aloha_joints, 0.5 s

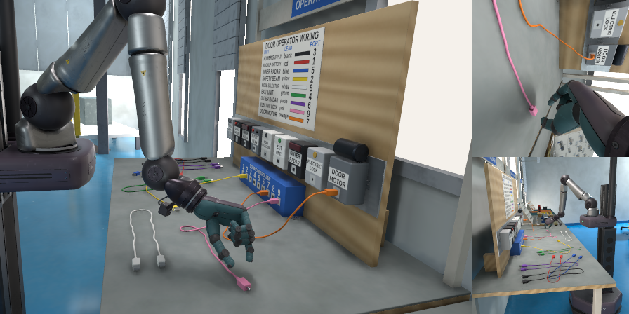R joints 38 49 -7 119 -19 -46 -50, 447 -343 53, 18 -71 -68, 97 25 0, 16, tips 15 25 125, 15 69 125, 6 44 74, -10 40 66, -22 40 59. Torso joints 720. Base. Camera 227 -926 392, 32 92 -21, 95 -31 6
[0.667, 0.849, -0.116, 2.079, -0.329, -0.806, -0.879, 0.17, 0.015, 0.025, 0.125, 0.015, 0.069, 0.125, 0.006, 0.044, 0.074, -0.010, 0.040, 0.066, -0.022, 0.040, 0.059, 0.720, 0.000, 0.000, 0.000]

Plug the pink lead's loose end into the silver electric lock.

[0.693, 0.973, -0.103, 2.004, -0.314, -0.853, -0.905, 0.17, 0.015, 0.024, 0.124, 0.015, 0.068, 0.125, 0.006, 0.044, 0.075, -0.010, 0.040, 0.066, -0.021, 0.040, 0.059, 0.720, 0.000, 0.000, 0.000]
